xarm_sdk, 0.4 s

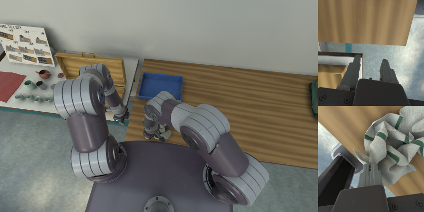R 286 92 94, 0 0 -100, 87 -49 0, 3. L 351 281 116, 1 0 -100, -99 13 -1, 40. Base. Head 8 62. Camera 6 12 1023, 46 6 -88, 14 -99 0
right.set_servo_cartesian([285.5, 91.6, 93.6, 179.9, 0.1, 60.4])
right.set_gripper_position(24)
left.set_servo_cartesian([351.1, 280.5, 116.4, -179.5, -0.2, -97.7])
left.set_gripper_position(365)
base.move(0.0, 0.0, 0.0)
head.move(8.1, 62.0)

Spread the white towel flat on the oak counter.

right.set_servo_cartesian([286.6, 65.6, 114.1, 180.0, 0.1, 42.7])
right.set_gripper_position(0)
left.set_servo_cartesian([351.5, 280.0, 116.1, -179.5, -0.2, -97.7])
